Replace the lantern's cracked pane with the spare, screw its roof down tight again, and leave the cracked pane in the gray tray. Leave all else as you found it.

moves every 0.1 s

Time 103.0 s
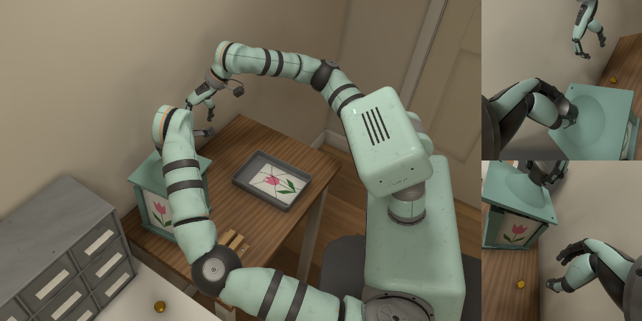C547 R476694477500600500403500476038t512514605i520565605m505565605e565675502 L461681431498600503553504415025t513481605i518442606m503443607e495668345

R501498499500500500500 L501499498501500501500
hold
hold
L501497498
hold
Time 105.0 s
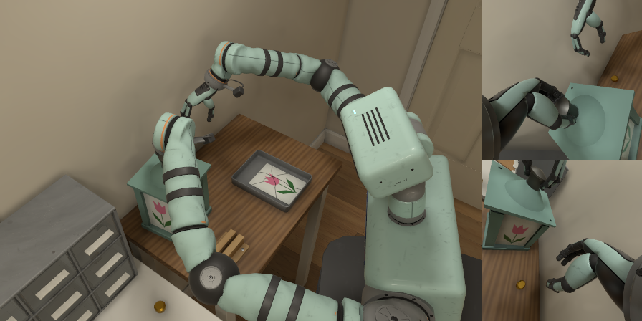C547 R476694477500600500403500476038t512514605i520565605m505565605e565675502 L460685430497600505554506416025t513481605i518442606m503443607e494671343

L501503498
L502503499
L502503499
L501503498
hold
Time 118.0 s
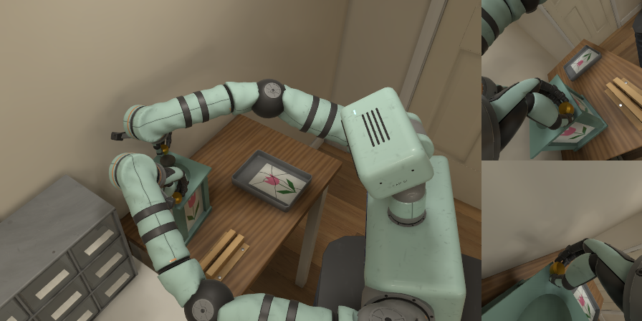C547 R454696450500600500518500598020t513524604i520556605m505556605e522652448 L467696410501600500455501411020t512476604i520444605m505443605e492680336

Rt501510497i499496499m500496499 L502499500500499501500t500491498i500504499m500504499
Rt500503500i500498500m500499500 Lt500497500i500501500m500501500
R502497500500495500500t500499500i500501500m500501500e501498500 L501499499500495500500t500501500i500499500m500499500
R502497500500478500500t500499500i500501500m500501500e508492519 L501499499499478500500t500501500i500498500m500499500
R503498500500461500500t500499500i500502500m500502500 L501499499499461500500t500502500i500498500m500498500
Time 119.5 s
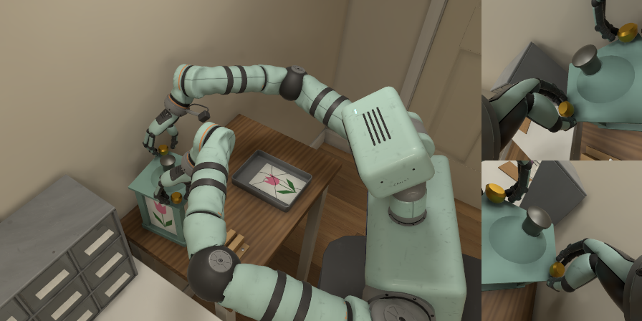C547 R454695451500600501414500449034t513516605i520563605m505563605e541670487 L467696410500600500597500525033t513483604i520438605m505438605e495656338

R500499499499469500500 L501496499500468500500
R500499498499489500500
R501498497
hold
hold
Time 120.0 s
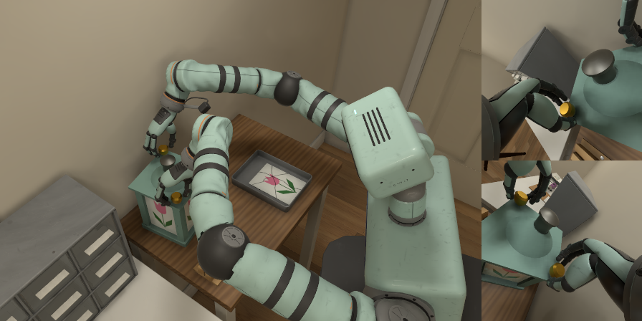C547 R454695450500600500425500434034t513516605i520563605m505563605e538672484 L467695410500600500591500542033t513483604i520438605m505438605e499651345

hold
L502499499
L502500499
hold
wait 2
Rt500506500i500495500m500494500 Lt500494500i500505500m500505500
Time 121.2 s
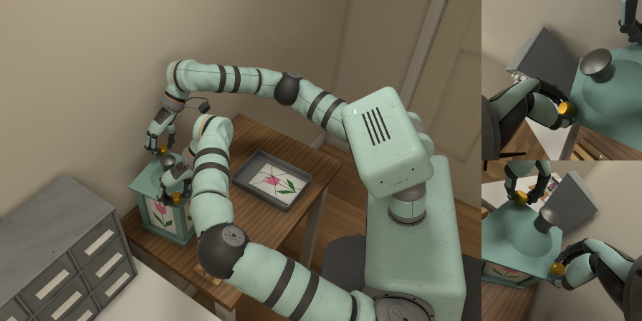C547 R454696451500600500425500434021t513523604i520557605m505557605e538672484 L467696410500600500591500542023t513478604i520443605m505442605e499651345

Ri499495499m500494499 Lt501487497i499508498m500508498
Rt501512497i499494499m500493498
R501498498501512500500 L501498498500512500500i499507498
R501498498501534500500 L502499499500534500500t501488496e483526473
R502498498500549500500 L502499498500548500500t500490497i499506499m500506498
R502498498500553501500 L501499498500553500500t500489497i499507499
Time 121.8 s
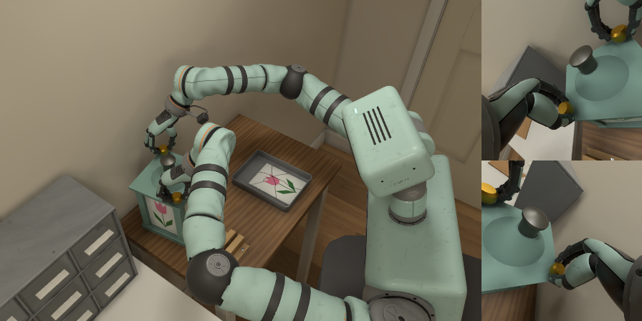C547 R454696450500600501404500473020t512523604i520556605m506556605e542667487 L467696410500600500600500499021t513477604i520444605m505444605e494660335

R501498499500553501500 L500499498500554500500t500488497m500507498
R501498499499553500500 L500498498501553500500i499507498
R501499499500554500500 L501499498501553500500e496539482
R501498499501554500500 L501499498500553500500
R501498499501553500500 L500499499500554500500
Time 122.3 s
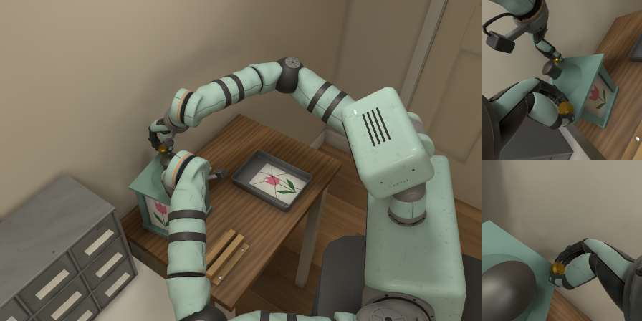C547 R454696450500600499427500569020t513523604i520557605m506556605e535656476 L467696410500600499551499414021t514477604i520443605m505444606e490679323

R501498499501553500500 L501499499501554499500
R502499500501554499500 L501499499501553499500
R502499500500554499500 L501498500500553500500
R502498499501541500500 L502498500500542500500
R502498499501519501500 L502498500500520500500
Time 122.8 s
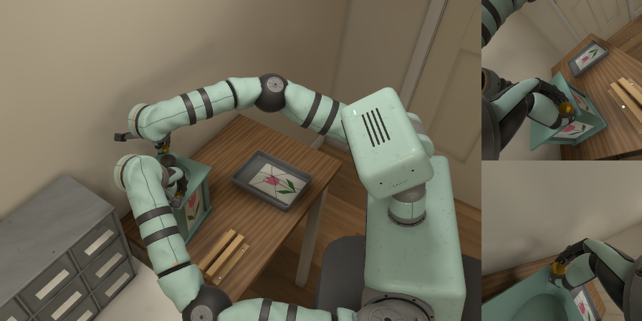C547 R454696450500600500514500599020t512523604i520556605m506556605e523651450 L467696410500600500459500409020t514476604i520443605m505444606e492680334

hold
hold
R502498499
Rt502513496m499494498 L502498499500500500500t499490497i500506498m500506497
Rt502510497i500496499m499496498 Lt499494498i500504499m500504498
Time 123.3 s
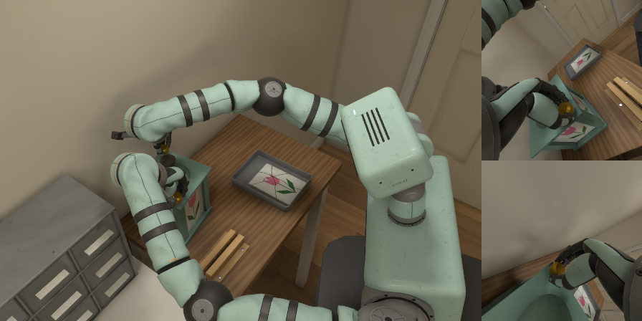C547 R454696450499600500518500598020t512523604i520556605m506556605e523651448 L467696410500600500456500410020t513477604i520444605m505444606e492680335

R502498499500499500500t501503500i500499500m500498500 L501498499500499500500t500498500i500501500m500501500
R502498499500495500500t500499500i500501500m501500500 L501497499500495500500t501500500i499499500m500499500
R502498500500479500500t500498500i500501500m501501500 L501497499500478500500t501501500i499498500m500499500
R502499500500461499500t500498500i500502500m500502500 L501498499500461500500t500501500i500498500m500498500e496511476
R502499499500451500500t500498500i500503500m500503500 L502499499500452500500t500502500i500497500m500498500
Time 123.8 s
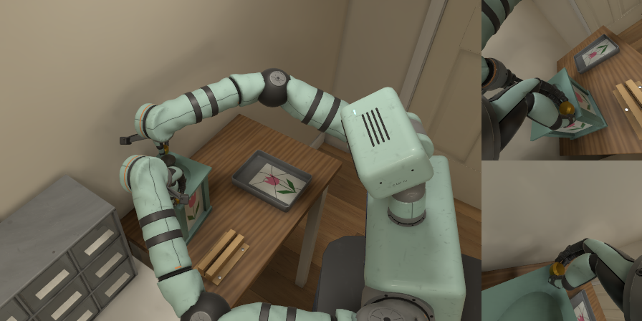C547 R454696450500600500485500599025t513521604i520558605m506558605e526650459 L467696410500600499487499401024t513479604i520442605m505442606e491682328

R502498500500448500500t500495500i500505500m500505500 L502499499501447500500t500505500i500495500m500494500
R502498500500447500500m500505500 L502498500501446500500m500496500
R502498500499446500500m500503500 L502498500501446500500t500504500i500498500e500480501
R502499501499446500500 L501498500500446500500
R501499501499446500500 L501498500500446500500
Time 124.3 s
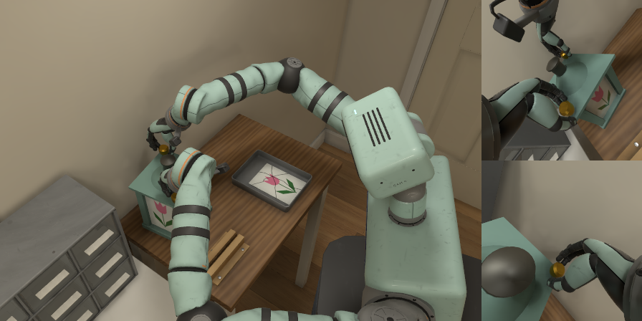C547 R454695450500600501408500539034t512516604i520563605m506563605e538660482 L467696410500600500578500438034t513484604i520437605m505437606e490673324

R501499500499446500500m500499500 L501498500500446500500
R501499500499446500500 L501498500500446500500
R500499500499446500500 L501498499500446500500
R500499499499449500500 L501497499500450500500
R500499498499468501500 L502497499500469501500
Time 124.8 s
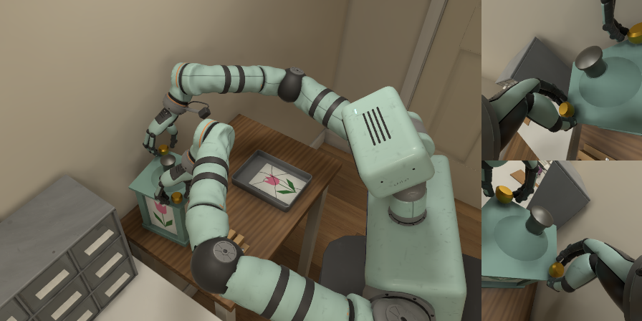C547 R454695451500600501419500441034t512516604i520563605m506562605e539671485 L467696410500600501594500533034t513484604i520437605m505437606e498652343

R501499498 L502497498499489501500
hold
hold
hold
hold
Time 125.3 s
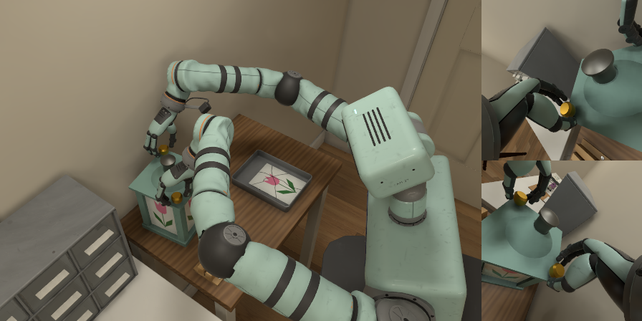C547 R454695450499600500425499434034t512516604i520563605m506562605e539672485 L467695410499600500591501542034t513484604i520437605m506437606e500650345

Rt500506500i500494500m500494500 Lt500494500i500506500m500507499
Rt500511500i500489500m500489500 Lt500489500i500511500m500511499
Rt500504499i500498499m500498499 Lt500495499i500502499m500503499
Rt500501500i500498500m500498500 Lt499500500i500502500m500501500
Rt501504499i499498500m500497499 Lt500497499i500503499m500501499
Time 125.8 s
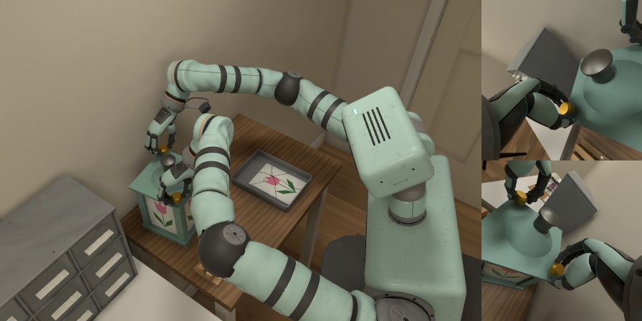C547 R454696451499600500425499434024t512521604i520557605m506558605e539672485 L467696410499600500591501542024t513479604i520443605m506443605e500650345

Rt501509498i499494499m499493498 Lt500491498i499507499m500505499
Rt501514496i499492498m499492497 Lt501486496i499508498m500507498
Rt501514496 Lt501486496i499508498
R501498499500512500500 L501498499500512499500
R501498499500534499500t500509498i500496499m500495498 L501499499500534499500t501487497
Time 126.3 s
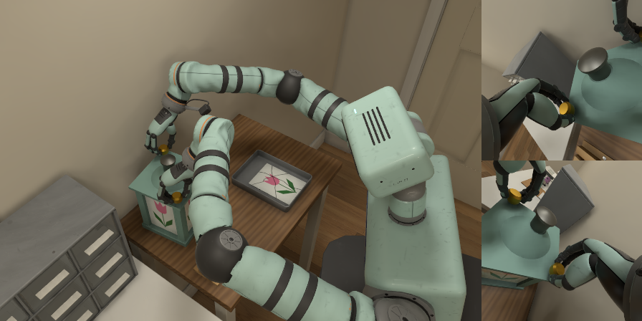C547 R454696451500600500415500447020t513523604i520555605m505556605e539672485 L467696410500600499596500528020t513477604i520445605m506445605e499652344

R501498498500549499500 L501499498501549500500e478539461
R501498498500553500500t501511498i499495499m500494498 L501499497501553500500
R502498498500553501500t502513497i499494499m500493498 L501499498500553500500
R502498499500553501500m500492498 L501499498500553500500
R501499499500553500500 L501499498501554499500e496539481
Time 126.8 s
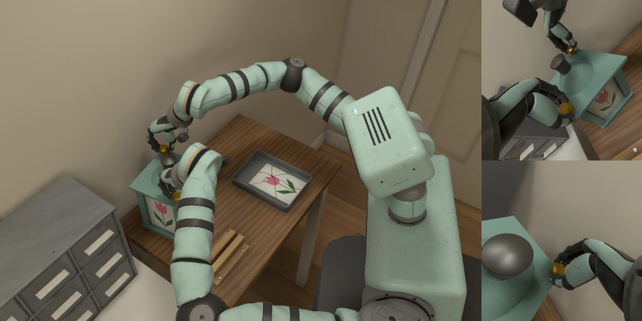C547 R454696451499600499410500543020t512523604i520555606m506556605e540661483 L467696410500600499575499434020t514477604i521444605m506445605e490671325

R501499499501554500500i499493498 L501499498501554499500
R501499498501554500500i499494498m499492497 L501499498501553500500
R502499499501554499500 L501499499500553500500
R502499499501553499500 L501499499500553499500
R502499499501554500500 L501498499500554499500
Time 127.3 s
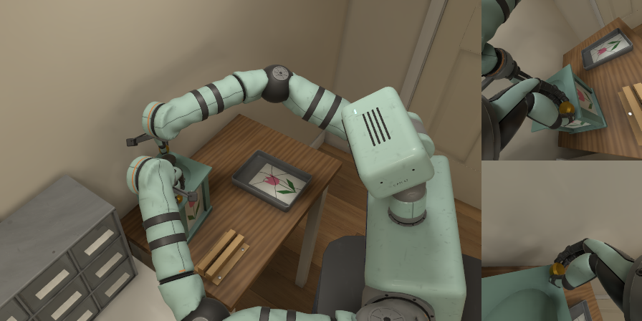C547 R454696451500600500490500600020t512522604i520554605m505555605e527651461 L467696410500600499482499402020t514476604i521444606m506444605e491682327

R502498498501541500500 L502498499501542500500
R501497498501519500500 L502498499501519500500
hold
R503498498500500500500
L502498499
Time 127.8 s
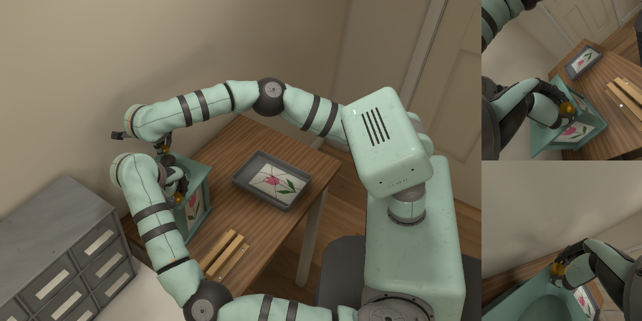C547 R454696450499600500518500598020t511523604i520555605m505556605e523651448 L467696410500600500456500410020t514476604i521444605m506444605e492680335

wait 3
L502497498
hold
Rt503513496 L502498498500501500500
Lt499489497m499507498
hold
Rt502510498i499495499m500494498 Lt499492498i499506498m500505498
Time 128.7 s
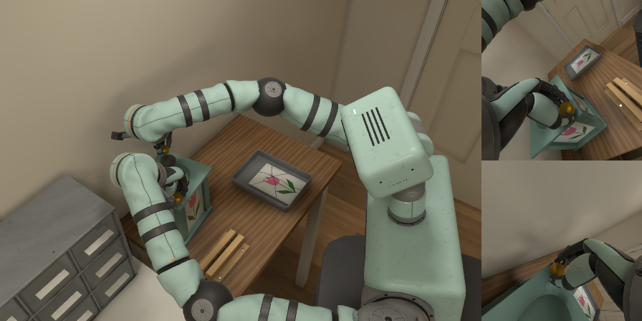C547 R454696450500600500517500598020t512523604i521555605m505556605e523651448 L467696410500600500456500410020t513477604i521444605m505445605e492680334

R502498500500499500500t501503500i500498500m500498500 L501498499500499501500t500497499i500502499m501502499
R502498500500495500500t500499500i500501500m500501500 L501498499500495501500t501500500i500499500m501499500
R502499499500479500500t500499500 L501498498500478500500t500501500i500498500m500498500e497509487
R502499499500461500500t500499500i500502500m500502500 L501498499500461500500t500502500i500498500m500498500
R502498500500451500500t499498500i500502500m500503500 L501498499500451500500t500502500i500498500m500498500
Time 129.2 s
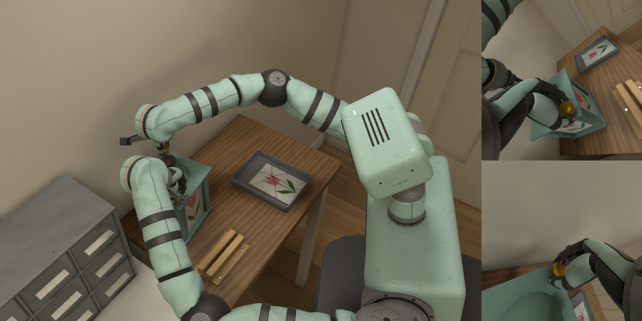C547 R454696450500600500485500599024t512521605i521557605m505557606e526650459 L467695410499600500487499401024t513478604i521442605m506442605e491682328

R502498500500448500500t500495500i500506500m500506500 L502498499500447500500t500505500i500495500m500495500
R502498500500447500500 L502499500501447500500t500505500i499495500m500496500e499488489
R502498500499446500500i499504500m500503500 L501498500501447500500
R501499500499445500500 L501498500501446500500i499499500
R501500501499446500500e518522526 L502499500501445500500
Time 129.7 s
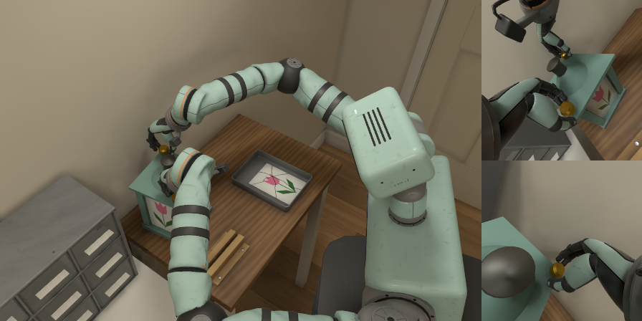C547 R454695450500600501408500538034t512516605i520562605m505563606e538661482 L467695409500600500578500437034t513483604i520436605m506438605e490672323

R501499501499446500500 L502498500500446500500i500501500
R501498500499446500500 L501498499500446500500
R500499500499446500500 L501497499500446500500
R500499499499450500500 L501497499499449500500
R501499498499469501500 L501497499499468500500
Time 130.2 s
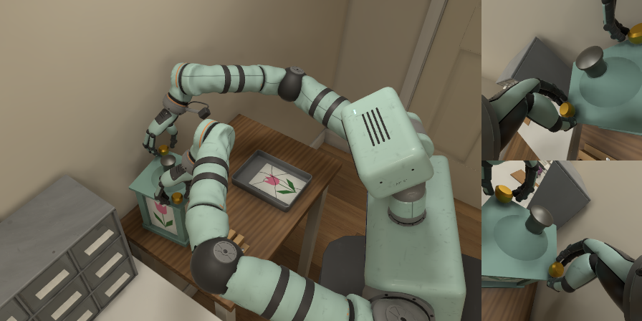C547 R454695451500600501419500442034t512516605i520562605m505563606e539671485 L467696410500600500594500534034t513484604i520437605m506437605e498652342

R501499498500489501500
R501498498500498500500 L502497498500499500500
hold
L502498499500500500500
hold
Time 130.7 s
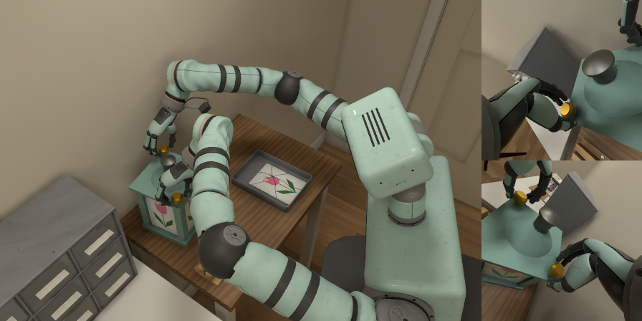C547 R454695450499600500425499434034t512516605i520562605m505563606e539672485 L467695410500600500591500542034t513484604i520437605m506437605e500650345

R501499499 L501499499
L501500499
hold
L501499498
hold
hold
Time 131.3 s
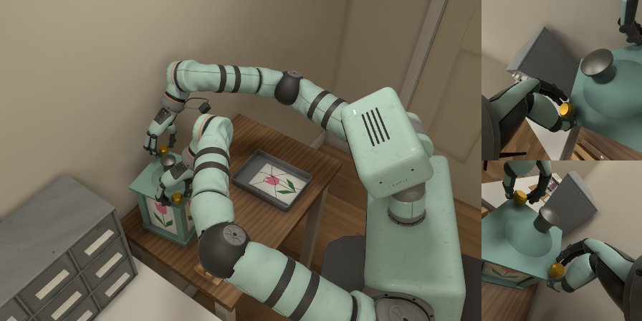C547 R454696450499600500425499434034t512516605i520562605m505563606e539672485 L467696410500600500591500542034t513484604i520437605m506437605e500650345

Rt501504500i500497500m500497500 Lt500498500i500503500m500503500
Rt501506500i500491500m500491500 Lt500492500i500509500m500509500
Rt501506500i500492500 Lt500498500i500502500m500502500
Rt500505500 Lt500494499i500503499m500503499
Rt500505500i500499500m500499500 Lt500501500i500504500m500504500
Rt500503499i500497499m500497499 Lt500498500i500503500m500502500
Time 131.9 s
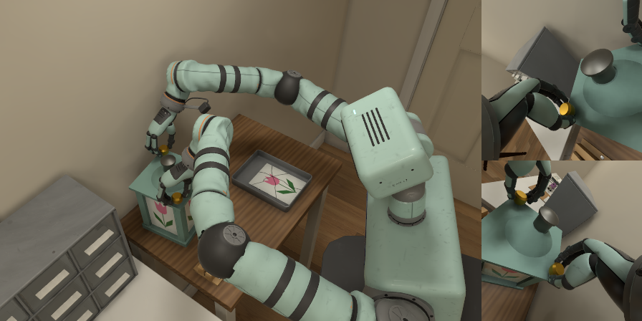C547 R454696450499600500425499434022t513521605i520556606m505556606e538672485 L467696410500600500591500542024t513480604i520443605m506443605e500650345

Rt501508498i499494499m500495498 Lt500493499i499504500m500503499
Rt501512496i499491497m500492496 L501499499t501487497i499505498m499505498
R501498499500504500500t501513497m500492497 L501499499500504500500t501487497
R501498499501523500500t501513496i499491497m500492497 L501499499500523500500t501486496i499506498m500507498
R502498499501543500500i499492498 L501499498500543500500t501487497e479533465
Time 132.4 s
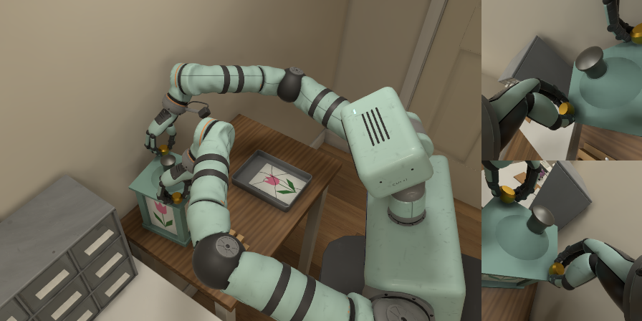C547 R454696451500600501411500454020t513522604i521555605m505554605e540670486 L467696410500600499598500519020t513478604i520445605m505445605e497653341

R502498498500552500500 L501499498501551500500
R501498498499553500500 L501499498501553500500t500488497i499507498
R501498498499553501500 L501499498500554500500
R501498498500554501500 L501499498500554500500
R501498498501554500500 L501499498501554500500
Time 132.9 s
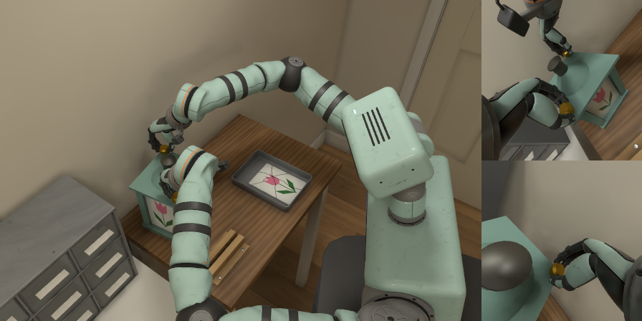C547 R454696451500600499415500552020t512522604i521554605m505554605e538659482 L467696410500600499568499426020t514477604i520445605m506445605e490673323

R501498498501554500500 L501498498501554500500e500530497
R501498499501554500500t504514496 L500498498500553500500
R502498499501554500500 L500499498500553500500
R501498499501554500500 L501499499501554499500
R501498499501549500500 L501498499501550499500
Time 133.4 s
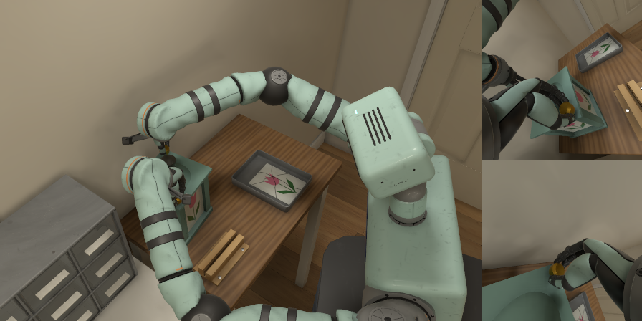C547 R454696451500600499500501600020t512521604i521553605m505554605e526650457 L467696410500600500472500404020t513477604i520445605m506445605e491682329

R501497498501530501500 L501498499501531500500
R501497498501511501500 L502498500
R502497499501502500500
L502498499499500500500
hold
